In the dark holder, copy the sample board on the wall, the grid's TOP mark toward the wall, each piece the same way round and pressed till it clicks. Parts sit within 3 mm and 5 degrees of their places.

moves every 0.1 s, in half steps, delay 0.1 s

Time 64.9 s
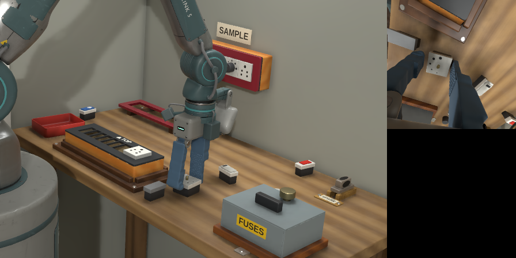C519 R508639571500600500561500579051e462495546

R499498498500500500460
R499498498500500500490
R499498498500500500490
R499498498500500500490
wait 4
R499474498
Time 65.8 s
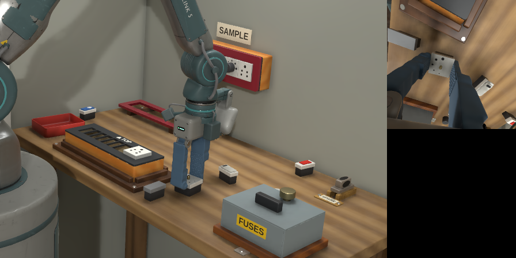C519 R508639571500600500561500579044e462495546

R497448500500498500500
R494422502500490500500
R488416504500478500500
R479426508500456500500
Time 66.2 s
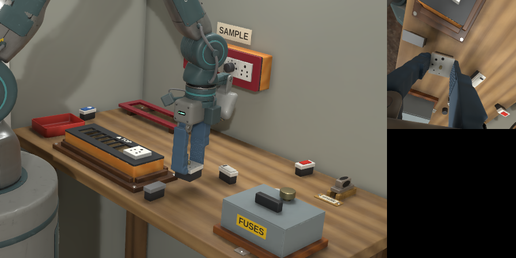C519 R507628571500600500558500582044e457491543

R466446510500434500500
R454470516500414500500
R447484518501400502500
R443494518500392502500
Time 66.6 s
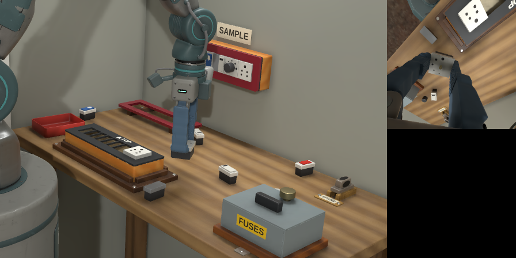C519 R499619575501600500503500600044e445484540

R442496518500390502500
R442498519500390502500
R444496519499392502500
R444498519502392501500
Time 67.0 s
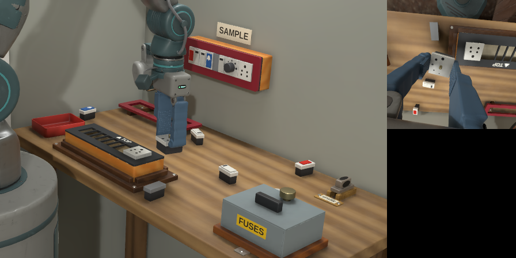C519 R489619578501600500440501580044e440483540

R444498519501392501500
R442498519501390502500
R443496519501390502500
R443496519501392502500
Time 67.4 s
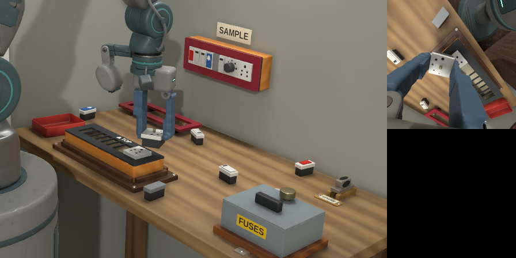C519 R476619583501600501400501506044e433481541

R445496518500394502500
R450500516500404502500
R458502514501418503500
R470510509501444503500
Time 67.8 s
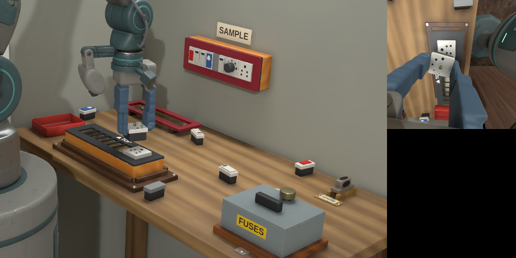C519 R467619586500600500415500448044e430480541

R482518505502466501500
R492514501
hold
R497498497500500500500
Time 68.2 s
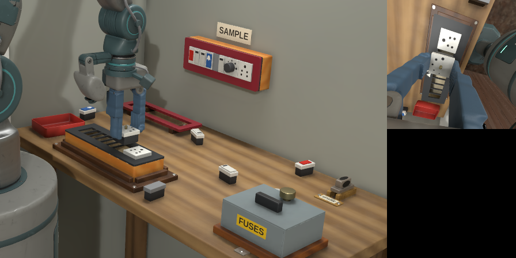C519 R464622587499600501428500431044e430481543

hold
R500498497
hold
hold
